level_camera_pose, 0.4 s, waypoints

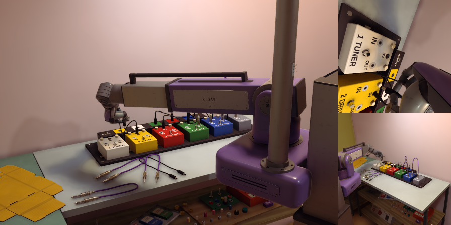R -196 659 1735, 66 55 51, -75 41 52, 0, tips 19 37 104, 20 57 104, 7 32 70, -8 28 64, -17 31 57. Base. Camera 797, -1 34 94, 100 2 0
R451665684566555551425541552000t500500500i500500500m500500500r500500500l500500500 B500500500

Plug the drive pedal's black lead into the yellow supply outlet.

R448666693572548550434527570000t501512491i502491495m500500499r500500499
